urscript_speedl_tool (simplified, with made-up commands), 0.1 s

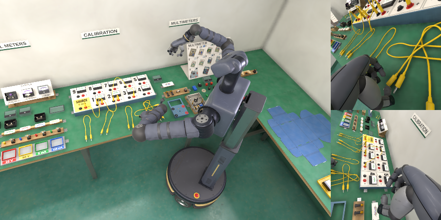R 145 972 1249, -3 98 -20, -99 0 12, 11, tips 17 28 106, 17 66 107, 6 44 74, -10 41 66, -21 39 59. L -29 1331 945, 0 100 0, 97 0 -23, 14, tips 17 -26 106, 17 -67 108, 6 -43 74, -10 -40 66, -21 -39 59. Base. Camera 1343, 6 78 62, 100 -8 0

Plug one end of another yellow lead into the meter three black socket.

right: speedl(in_tool([0.000, 0.000, 0.000, 0.00, 0.00, 0.00]), a=5)
right: rq_move(225)
right: set_thumb([0.000, 0.000, 0.000])
right: set_index([0.000, 0.000, 0.000])
right: set_middle([0.000, 0.000, 0.000])
right: set_ring([0.000, 0.000, 0.000])
right: set_little([0.000, 0.000, 0.000])
left: speedl(in_tool([-0.001, 0.005, 0.041, 0.00, 0.00, 0.00]), a=5)
left: rq_move(218)
left: set_thumb([0.000, 0.000, 0.000])
left: set_index([0.000, 0.000, 0.000])
left: set_middle([0.000, 0.000, 0.000])
left: set_ring([0.000, 0.000, 0.000])
left: set_little([0.000, 0.000, 0.000])
set_base([0.000, 0.000, 0.00])
